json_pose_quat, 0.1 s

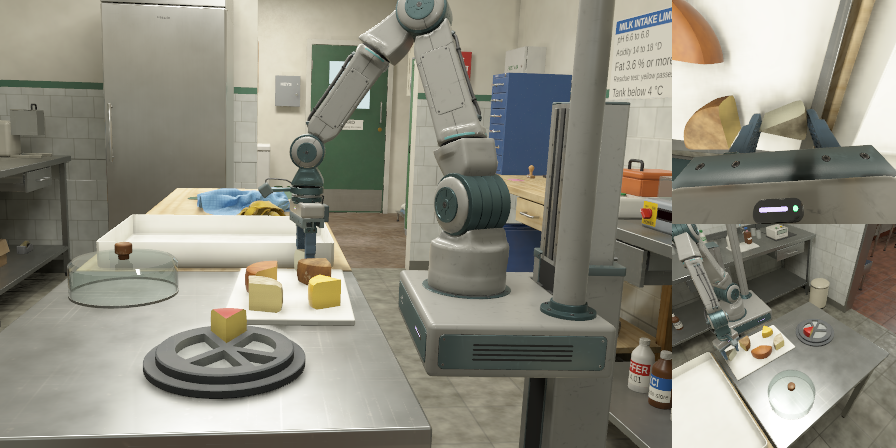R 368 -142 45, 0 0 -100, 26 -96 0, 58. Camera 356 1150 345, -4 -98 -17, -100 3 3
{"arm": {"position": [0.368, -0.142, 0.045], "rotation": [0.001, -0.991, -0.133, -0.002], "gripper": 0.058}}

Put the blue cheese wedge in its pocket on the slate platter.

{"arm": {"position": [0.368, -0.142, 0.047], "gripper": 0.054}}
